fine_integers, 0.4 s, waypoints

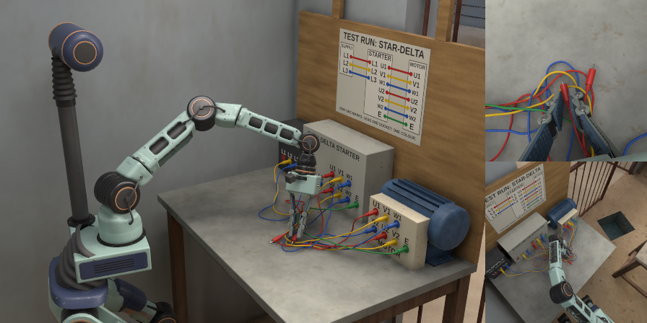R 554 -151 36, -26 -27 -93, -73 69 0, 12. Base. Camera -119 -1635 949, 29 88 -38, 95 -32 -1
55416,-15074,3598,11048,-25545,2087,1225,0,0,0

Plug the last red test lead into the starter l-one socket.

52908,-16989,6018,11059,-25556,2099,0,-6,-2,0
